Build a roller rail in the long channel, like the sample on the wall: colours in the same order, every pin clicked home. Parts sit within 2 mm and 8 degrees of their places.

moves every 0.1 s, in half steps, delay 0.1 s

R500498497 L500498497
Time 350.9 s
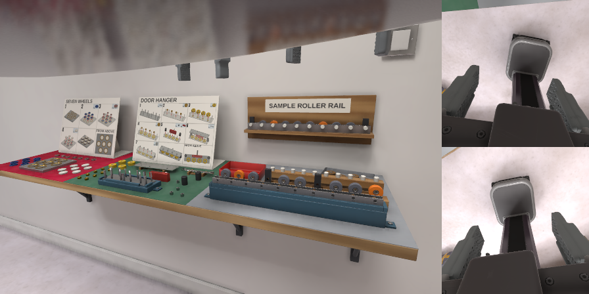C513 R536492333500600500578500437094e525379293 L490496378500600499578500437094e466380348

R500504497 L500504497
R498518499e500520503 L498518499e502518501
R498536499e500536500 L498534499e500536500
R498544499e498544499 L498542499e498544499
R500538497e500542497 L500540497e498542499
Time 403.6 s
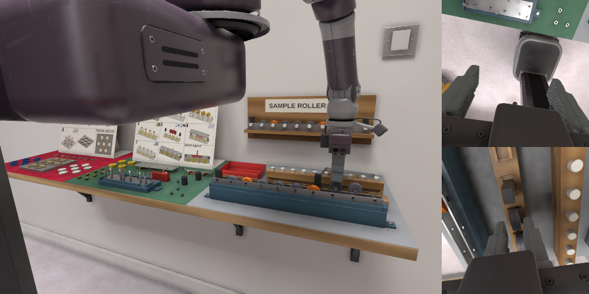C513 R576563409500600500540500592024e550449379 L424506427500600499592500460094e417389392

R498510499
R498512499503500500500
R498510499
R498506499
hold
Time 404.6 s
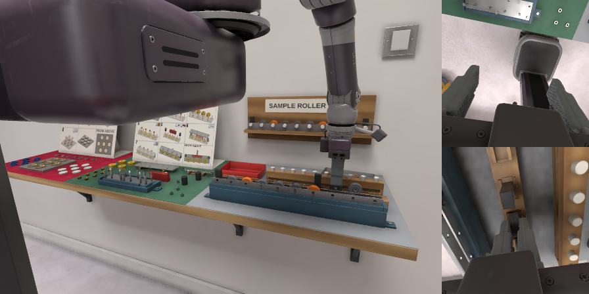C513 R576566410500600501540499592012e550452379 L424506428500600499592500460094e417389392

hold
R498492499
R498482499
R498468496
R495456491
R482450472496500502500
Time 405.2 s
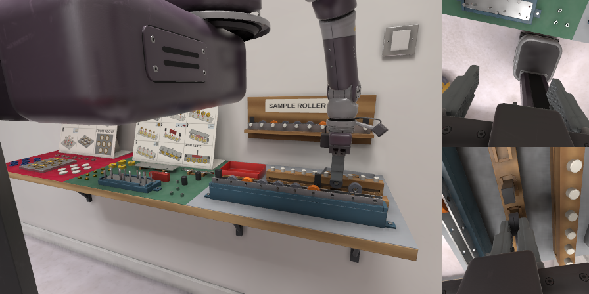C513 R576562409501600501540499592012e550448379 L424506428500600499592500460094e417389392

R471454450491500505500
R464464436484500507500
R461476434480500509500
R468494445480500509500
R475510458481500507500
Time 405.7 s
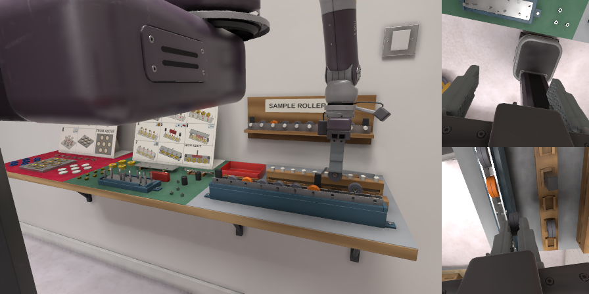C513 R568553396496599490540511591012e548435376 L424506427500600499592500460094e417389392

R486516476486500507500
R493516489492500504500
hold
R497502497
hold
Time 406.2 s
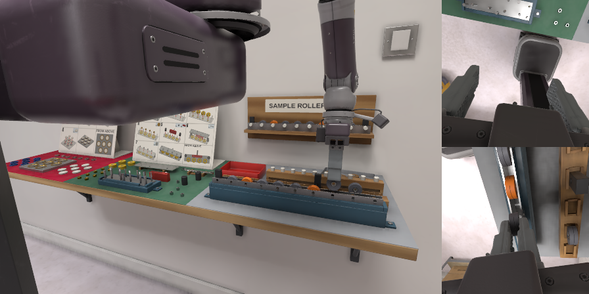C513 R566556392492598481539520590012e548439377 L424506428500600499592500460094e417389392

hold
R500500500
R500504503
R500506503
R500506503
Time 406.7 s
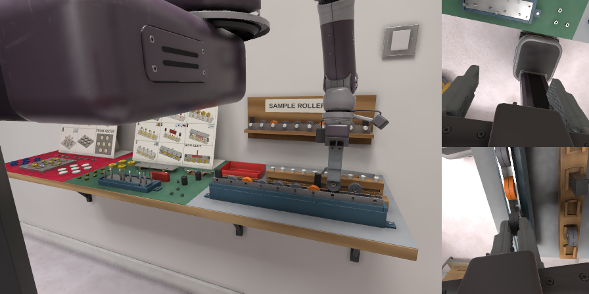C513 R566557392492598481539520590012e548440377 L424506428500600499592500460094e417389392

R498506499507500498500
R498506496512500495500
R498508496516500493500
R498510496518500491500
R497516495520500491500
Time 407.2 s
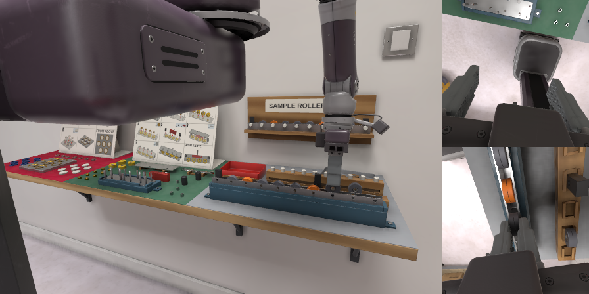C513 R566560392496599490540511591012e549439376 L424506427500600499592500460094e417389392

R497516495519500493500
R498512496
R500508497
hold
R498500499501500498500
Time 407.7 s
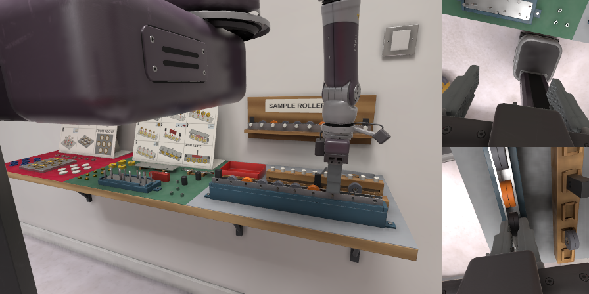C513 R565563391500600500540500592012e550440374 L424506428500600499592500460094e417389392

hold
hold
hold
hold
R498500499500500500512
hold
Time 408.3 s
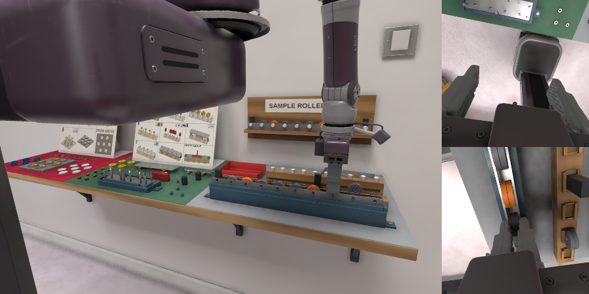C513 R565563391500600501540499592017e550440374 L424506428500600499592500460094e417389392

R498498499
hold
R500492497
R500482497
R512470507
R533464523
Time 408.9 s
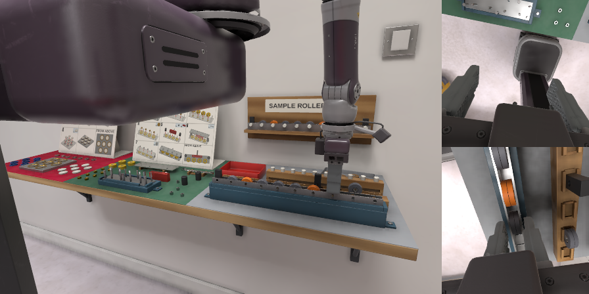C513 R566562391500600501540499592024e550439373 L424506428500600499592500460094e417389392

R554470535
R568486541
R571506543
R565522541
R548530530
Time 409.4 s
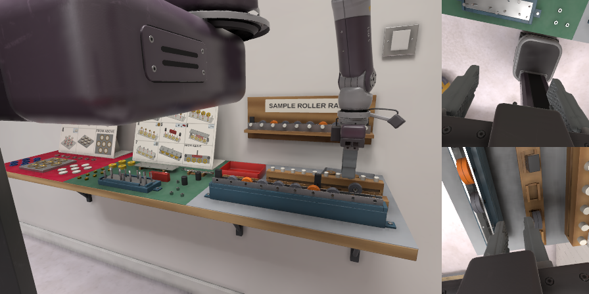C513 R580557400500600500540500592024e553441373 L424506428500600499592500460094e417389392

R524528515
R507518504501502498500
R498508499
hold
hold
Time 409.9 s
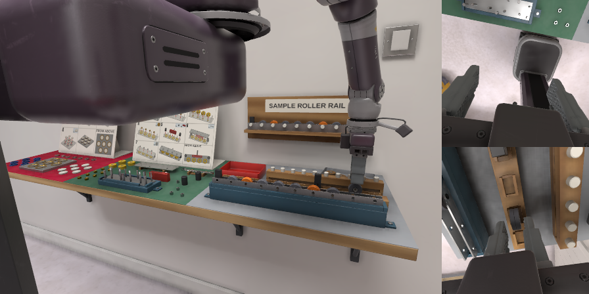C513 R587563405500600500540500591024e555451374 L424506427500600499592500460094e417389392

hold
hold
R498504499
R498510499
R498512499
R500510500
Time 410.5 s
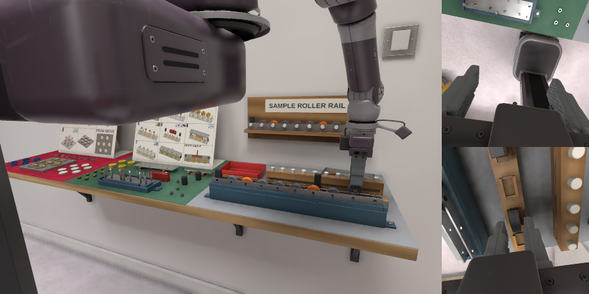C513 R586565405500600500540500591024e555453374 L424506427500600499592500460094e417389392

R500506500
R498502499
hold
R498498499498498499476
hold
